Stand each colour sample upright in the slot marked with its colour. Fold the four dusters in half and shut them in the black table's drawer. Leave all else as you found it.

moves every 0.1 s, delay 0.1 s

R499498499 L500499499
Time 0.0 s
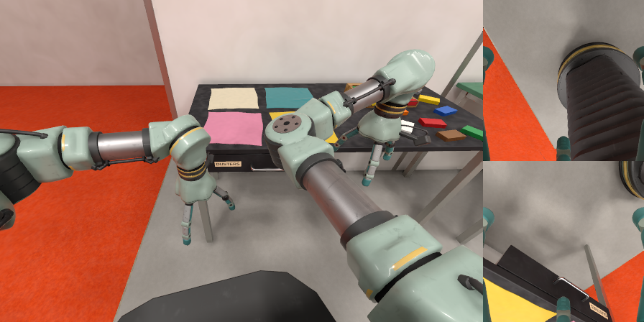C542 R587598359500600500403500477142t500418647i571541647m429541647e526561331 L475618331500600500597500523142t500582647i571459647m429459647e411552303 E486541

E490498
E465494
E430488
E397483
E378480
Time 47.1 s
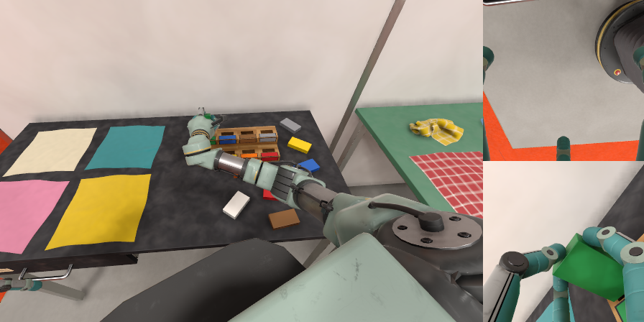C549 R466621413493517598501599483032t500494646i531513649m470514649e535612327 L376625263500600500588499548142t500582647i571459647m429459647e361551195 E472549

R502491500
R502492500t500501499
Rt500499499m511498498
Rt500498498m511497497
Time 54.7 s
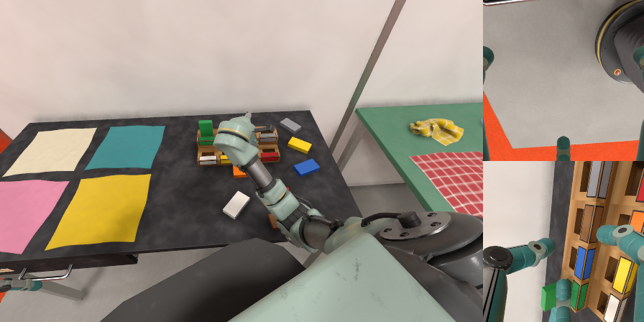C549 R507618390515557581463579451059t500481646i540523647m459523647e540629307 L376625262500600500588499548142t500582647i571459647m429459647e362551195 E472549

R548498503482512510500
R547500502482512511500
R548504502482512511500
R548510499482513510500
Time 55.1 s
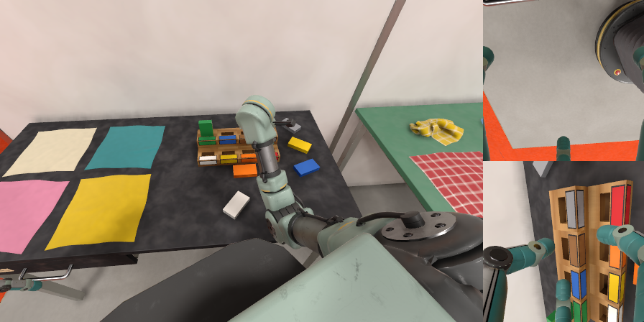C549 R522619391517574565447563443059t500481646i540523647m459523647e532627308 L376625262500600500588499548142t500582647i571459647m429459647e362551195 E472549

R549516498482513510500
R548521496483512510500
R549524495483512510500
R549525494483512510500
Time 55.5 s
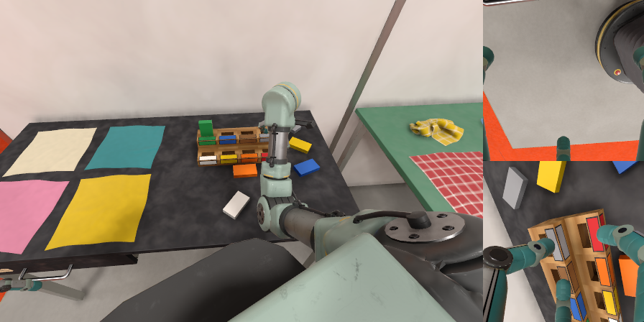C549 R538625390516587547432544441059t500481646i540523647m459523647e525623312 L376625262500600500588499548142t500582647i571459647m429459647e362551195 E472549

R549525495482513510500
R549525495482513511500
R549526495482513511500e507478526
R549527495483512511500e513478526
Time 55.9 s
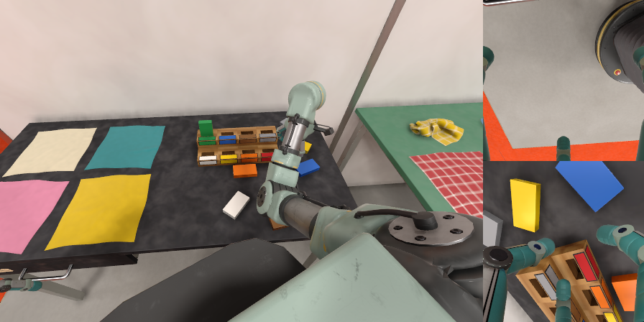C549 R553633388510596526420523444059t500481646i540523647m459523647e526618318 L376625262500600500588499548142t500582647i571459647m429459647e362551195 E472549

R548528494483511510500
R544528495484511509500
R539526495486510508500
R531522496489508506500
